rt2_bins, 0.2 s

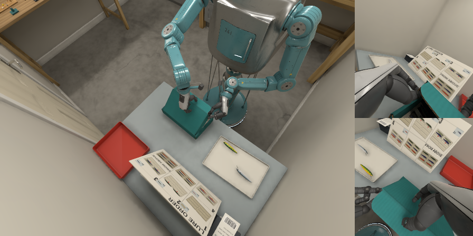R 501 25 165, -48 17 -86, 88 8 -48, 31, tips 15 15 124, 15 78 125, 6 44 74. L 484 128 124, 86 -38 -34, -40 -92 0, 0, tips 15 -37 124, 17 -50 125, 7 -45 63. Base. Camera 828 323 1005, -24 -34 -91, -66 74 -11

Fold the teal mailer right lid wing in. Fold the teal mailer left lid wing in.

0 128 128 128 128 128 128 173 128 128 128 128 128 128 128 128 128 128 125 128 128 128 128 255 128 128 128 128 128 128 128 128 128 128 128 128
